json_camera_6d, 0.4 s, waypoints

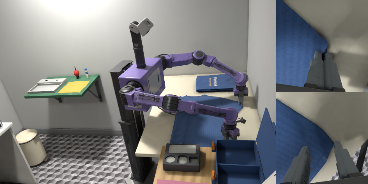R 539 304 1483, 16 87 46, 50 33 -80, 43. L 764 83 1883, 17 88 45, 95 -3 -30, 5. Base. Camera 1068, -17 -88 -45
{"right": {"position": [0.539, 0.304, 1.483], "rotation": [0.851, -0.360, 0.381, 0.498, 0.328, -0.802], "gripper": 0.043}, "left": {"position": [0.764, 0.083, 1.883], "rotation": [0.247, -0.478, 0.843, 0.955, -0.031, -0.297], "gripper": 0.005}, "base": [0.000, 0.000, 0.000]}

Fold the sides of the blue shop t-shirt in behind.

{"right": {"position": [0.535, 0.315, 1.501], "rotation": [0.849, -0.360, 0.387, 0.503, 0.327, -0.800], "gripper": 0.043}, "left": {"position": [0.764, 0.087, 1.885], "rotation": [0.249, -0.477, 0.843, 0.954, -0.031, -0.299], "gripper": 0.006}, "base": [0.000, 0.000, 0.000]}
